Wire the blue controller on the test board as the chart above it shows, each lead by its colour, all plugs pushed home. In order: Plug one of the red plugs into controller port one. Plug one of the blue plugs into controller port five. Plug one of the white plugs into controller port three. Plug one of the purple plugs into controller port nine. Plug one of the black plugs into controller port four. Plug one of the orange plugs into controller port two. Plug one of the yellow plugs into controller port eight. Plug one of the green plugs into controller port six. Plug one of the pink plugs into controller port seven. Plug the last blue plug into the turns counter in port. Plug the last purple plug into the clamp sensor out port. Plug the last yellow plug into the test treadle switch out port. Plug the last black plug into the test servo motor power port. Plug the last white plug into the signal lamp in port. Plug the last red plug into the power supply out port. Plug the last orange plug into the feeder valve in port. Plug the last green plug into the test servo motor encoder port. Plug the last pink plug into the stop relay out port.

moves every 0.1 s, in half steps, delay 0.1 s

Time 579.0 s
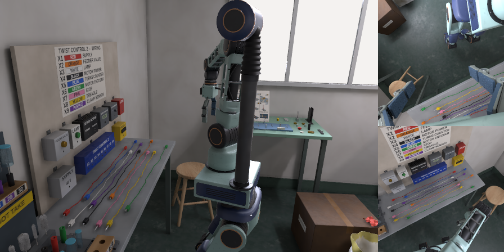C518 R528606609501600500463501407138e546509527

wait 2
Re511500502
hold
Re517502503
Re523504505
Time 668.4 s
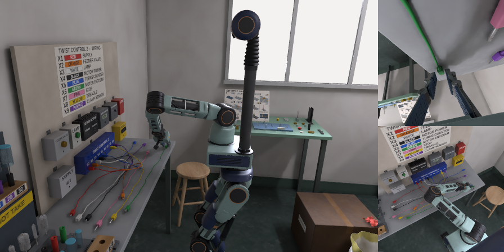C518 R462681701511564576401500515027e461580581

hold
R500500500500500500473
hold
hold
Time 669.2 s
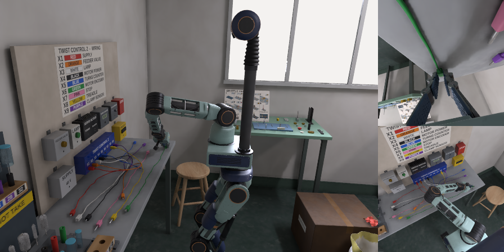C518 R462682701511564576401500515015e460580581

hold
R496488500501496503500
R490474501501494506500
R481454500501490510500
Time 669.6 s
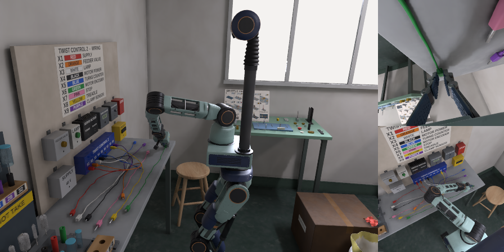C518 R461680701509564576401499513015e461580580

R472438499500484514500
R466432493502480520500
R462436486501478522500e527442486
R457436478500476523500
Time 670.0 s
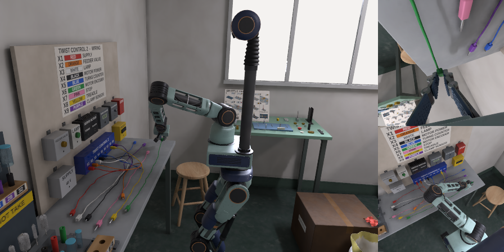C518 R455667700491564577401486500015e465567579

R459442475499476525500
R457442474498474527500
R457442474496474526500
R457442474494474525500e536438522
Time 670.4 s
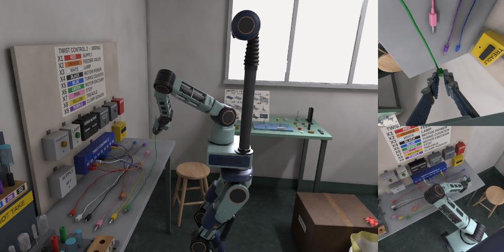C518 R444652693462560570409465480015e474550580

R459440472494474525500e538438530
R457440471493474526500e541436540
R456442473491474525500e543440548
R458448469490474524500e541448551
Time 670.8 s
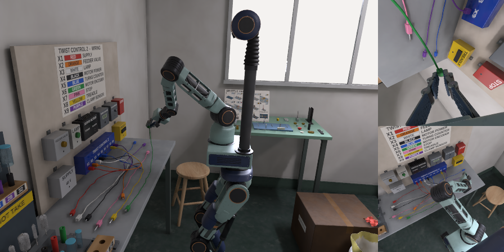C518 R435638687438554557422447466015e483536587

R460458466488472523500e531460549
R461480457486472522500e509484546
R463504449486472522500e485508543
R465524443485472521500e463530541
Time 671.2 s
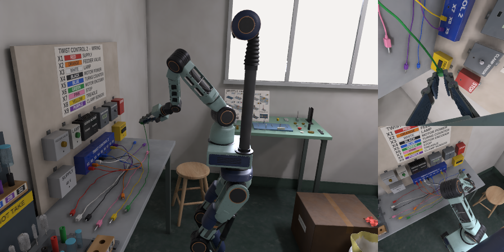C518 R426633677420547537441432457015e486532597

R469534441483474520500e453546542
R470538439483474520500e450552542
R470538439483474520500e449556544
R470538439482472517500e452560543
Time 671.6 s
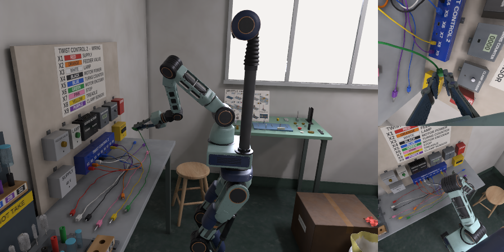C518 R420641663408537515461418458015e476542605

R470538439481472516500e458562542
R471538437479472515500e461564540
R472538438477474514500e466564536
R471538440478474512500e469566530
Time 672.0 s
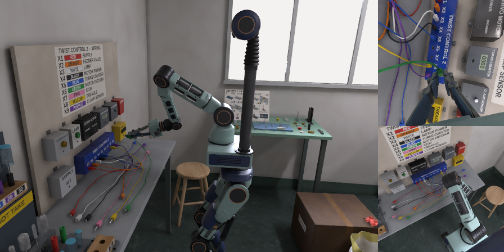C518 R414648651404527493477410464015e469552612

R471538440478474512500
R470538442478474510500
R467538447478474510500
R461540464477474507500
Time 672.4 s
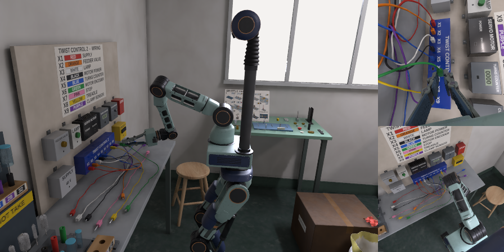C518 R407657638406515470491403478015e463566618

R458542481477474507500e493566557
R454540495478476505500e500564561
R455536505482480503500
R465528504487486502500
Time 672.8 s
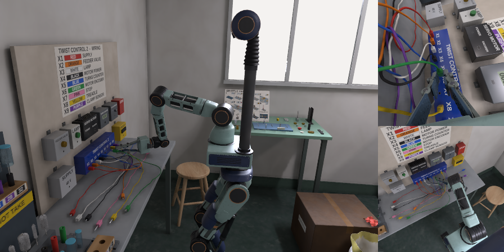C518 R398665634413503451499400494015e461581629

R477518502493492500500
R489508503496496500500
hold
hold
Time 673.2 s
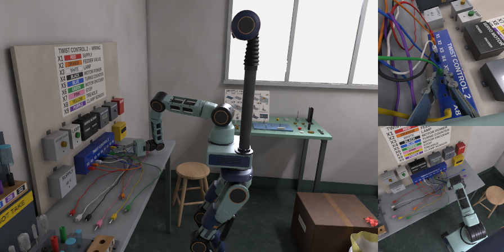C518 R394669635416499445500400500015e461590634

hold
R493504507
R489506514
R485506517
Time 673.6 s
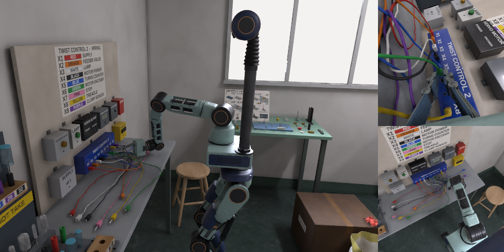C518 R393669636416500445500400500015e461591634

R482506515
R482504510
R480500506
R476500504
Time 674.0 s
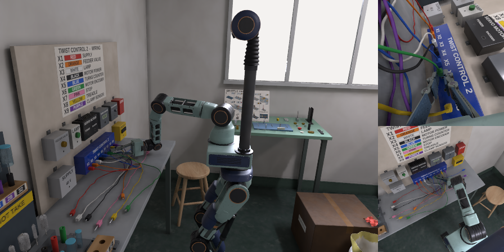C518 R389670638416500445500400500015e461593636

R472500504
R470500503500502500500
R472500504
R478500501
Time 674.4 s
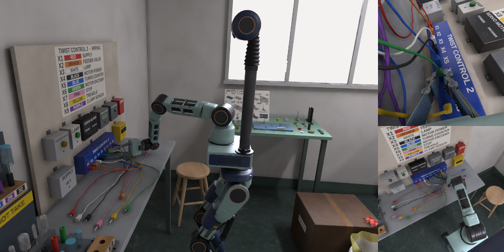C518 R385670639417500444500400500015e462595637

hold
hold
R491500499
R501500498500504500500
R503500499
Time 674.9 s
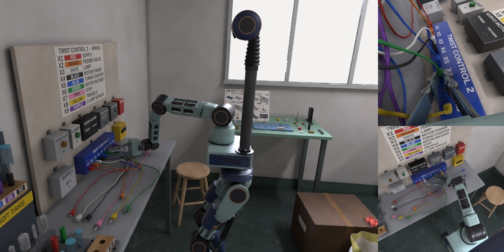C518 R385670639417500445500400500015e462594637

hold
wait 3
R503500499
hold
hold
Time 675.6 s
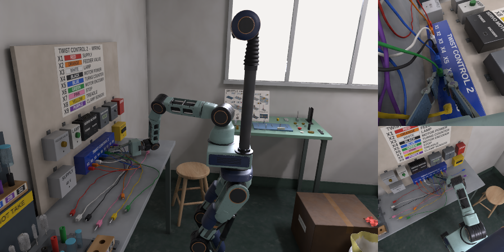C518 R385670639416500446500400500015e462594637

R504500500500498500512
Re497506493
hold
hold
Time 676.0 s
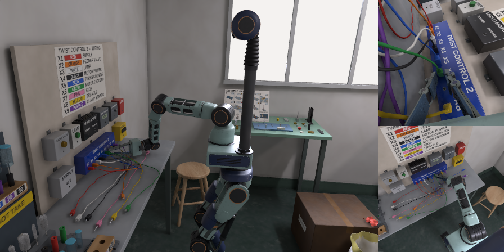C518 R386670639416500445500400500027e461594636

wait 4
R498500499
hold
R498500499
hold
hold
R510500506
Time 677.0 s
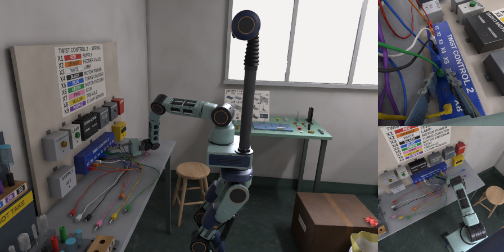C518 R386670639417500445500400500027e461594636

R523500516
R536490525502498501500
R547476527504496500500e514470527
R545452518510492499500e524436538
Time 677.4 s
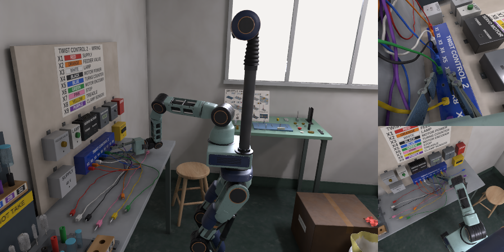C518 R392669643417500444500400499027e462593638

R536432506514486500500e526414526
R528430485517480499500
R521438462519476500500e512426481
R512462435522476502500e509438475
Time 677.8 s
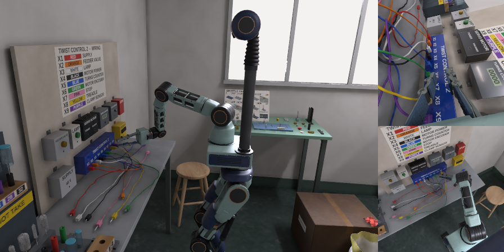C518 R400655642423508436500401488027e466577642

R510484415524474503500
R509500402525472501500
R508504397526472504500
R509506395526474507500
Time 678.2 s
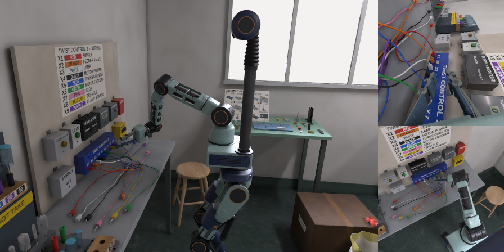C518 R402652620438521424507405468027e466564629

R509506398526474507500
R508506397525472509500e497474425
R508506399524474508500e499478426
R507504401523474509500e504476429
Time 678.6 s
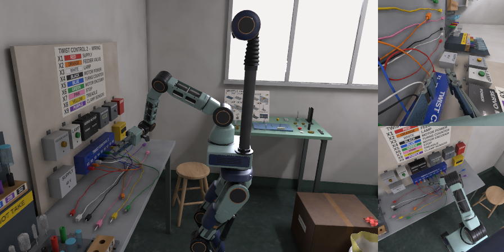C518 R404654597452532418521414453027e466558613

R508504399523474512500
R508506397523474512500
R509506398522474514500
R508504399521474515500
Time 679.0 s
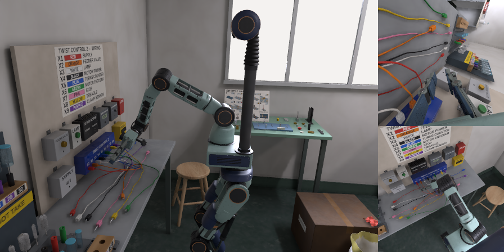C518 R406655578463541417537424446027e467554602

R509506398521474515500e519484432
R508504399520474517500e519488432
R509504398519474519500e521488435
R508506399517476518500e522490441
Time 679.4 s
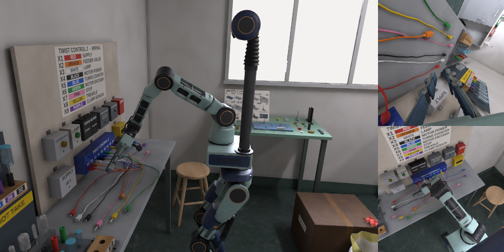C518 R408656555474550417557439445027e471551588

R507506401517476518500e522494445
R506504398515474521500e524496446
R508504399515474521500e524498446
R508504399514476523500e523500448
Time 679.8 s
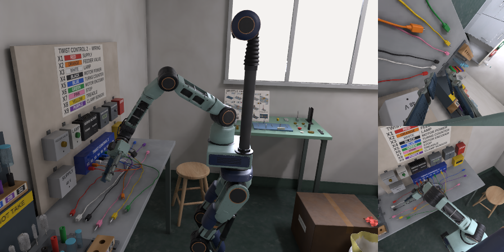C518 R410657533482557420575455452027e476550575

R508504399512476522500e522504450
R508504399511476523500e521510452
R507506401510476525500
R509516414509476524500
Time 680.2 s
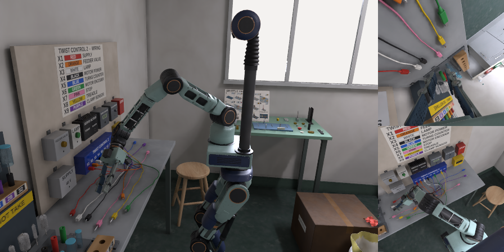C518 R411658511487562422590474464027e481551564

R506528433507476523500
R503546457506476525500
R501558479505478522500
R501550494504484517500
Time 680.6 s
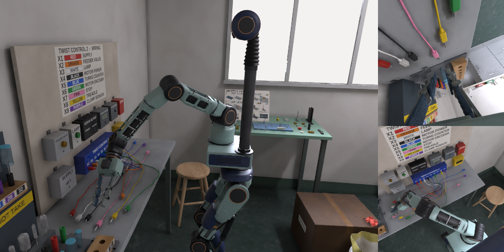C518 R413666498490564424598493481027e481557557

R500532500502490513500
R500514500
hold
hold
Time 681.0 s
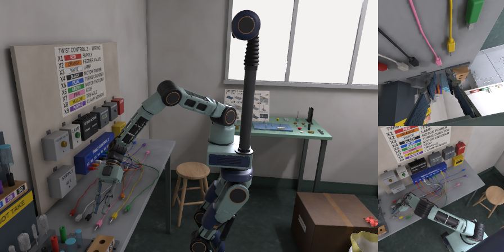C518 R413672497491564424599500488027e479563556

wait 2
R499508497
R499516494500498500500
R497524493
R499530494
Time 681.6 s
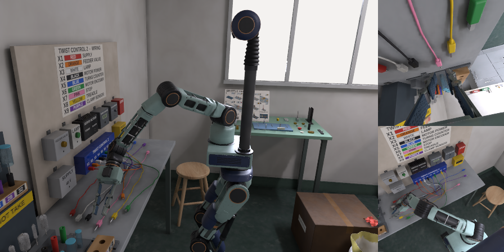C518 R412674497491564424599500488027e478564555

R499530494
R499526497e495522492
R500520500e497518493
R502512501
